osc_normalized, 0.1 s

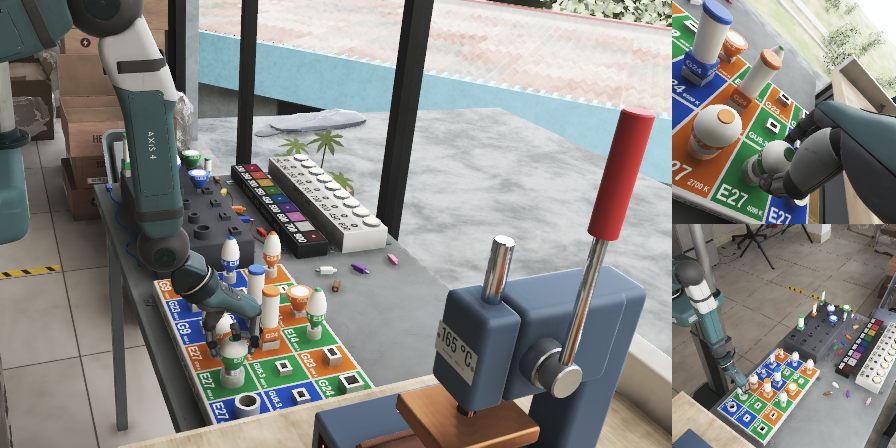R 120 495 100, 0 0 -100, 14 99 0, 27, tips 16 16 124, 14 74 125, 6 44 69. Base. Camera 1020 199 787, -81 41 -42, 41 90 10

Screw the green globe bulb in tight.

[-0.003, -0.001, -0.002, 0.000, 0.000, 0.000, 0.28, -0.011, -0.003, -0.001, 0.006, 0.006, 0.001, 0.000, 0.000, 0.000, 0.000, 0.000, 0.000]
